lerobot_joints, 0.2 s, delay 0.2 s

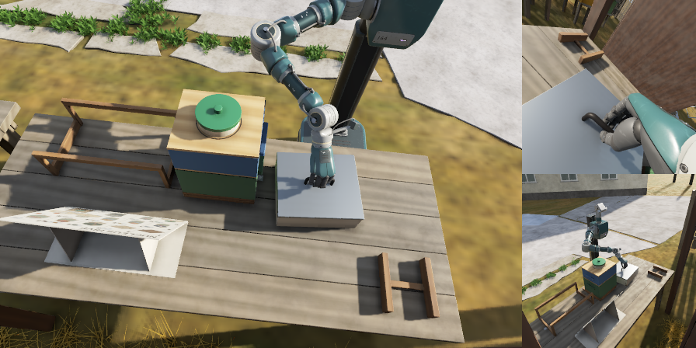R joints 78 56 -89 97 60 -51 38, 613 -201 131, 0 -1 -100, 97 24 0, 9, tips 15 33 125, 21 57 127, 4 58 126, -12 58 122, -28 62 109. Torso joints 620. Base. Camera 1147 -398 1052, -50 0 -87, -10 99 5
{"j1.pos": 77.9, "j2.pos": 55.5, "j3.pos": -89.2, "j4.pos": 97.3, "j5.pos": 59.6, "j6.pos": -50.5, "j7.pos": 37.7, "grip.pos": 10, "thumb_x.pos": 14.9, "thumb_y.pos": 33.2, "thumb_z.pos": 124.9, "index_x.pos": 21.5, "index_y.pos": 57.1, "index_z.pos": 127.1, "middle_x.pos": 4.0, "middle_y.pos": 58.2, "middle_z.pos": 125.6, "ring_x.pos": -12.1, "ring_y.pos": 58.4, "ring_z.pos": 121.7, "little_x.pos": -27.5, "little_y.pos": 61.6, "little_z.pos": 109.5, "t1.pos": 619.6, "forward.pos": 0.0, "left.pos": 0.0, "turn_left.pos": 0.0}

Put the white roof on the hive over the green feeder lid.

{"j1.pos": 77.9, "j2.pos": 55.6, "j3.pos": -89.2, "j4.pos": 97.4, "j5.pos": 59.5, "j6.pos": -50.6, "j7.pos": 37.7, "grip.pos": 0, "thumb_x.pos": 16.6, "thumb_y.pos": 50.9, "thumb_z.pos": 118.7, "index_x.pos": 20.5, "index_y.pos": 45.2, "index_z.pos": 122.2, "middle_x.pos": 4.4, "middle_y.pos": 51.6, "middle_z.pos": 123.6, "ring_x.pos": -12.1, "ring_y.pos": 49.1, "ring_z.pos": 121.8, "little_x.pos": -27.7, "little_y.pos": 51.1, "little_z.pos": 109.5, "t1.pos": 619.7, "forward.pos": 0.0, "left.pos": -0.1, "turn_left.pos": 0.0}
